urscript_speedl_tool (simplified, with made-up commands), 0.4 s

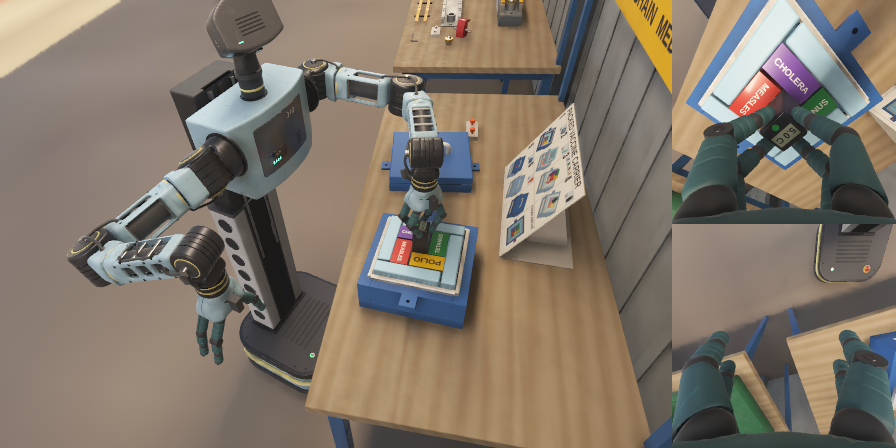R -274 729 474, 0 100 0, 51 0 86, 112, tips 19 -66 131, 19 66 131, -19 66 131, -19 -66 131. L 137 786 773, 0 100 0, 91 0 42, 15, tips 19 15 130, 19 -17 131, -19 -17 131, -19 16 131. Base. Camera 991, -7 70 71, 100 10 0

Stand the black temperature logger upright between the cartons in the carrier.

right: speedl(in_tool([0.000, 0.000, 0.000, 0.00, 0.00, 0.00]), a=5)
right: rq_move(0)
right: set_thumb([0.000, 0.000, 0.000])
right: set_index([0.000, 0.000, 0.000])
right: set_middle([0.000, 0.000, 0.000])
right: set_ring([0.000, 0.000, 0.000])
left: speedl(in_tool([-0.002, -0.002, 0.105, 0.00, 0.00, 0.00]), a=5)
left: rq_move(254)
left: set_thumb([0.000, 0.000, 0.000])
left: set_index([0.000, 0.000, 0.000])
left: set_middle([0.000, 0.000, 0.000])
left: set_ring([0.000, 0.000, 0.000])
set_base([0.000, 0.000, 0.000])
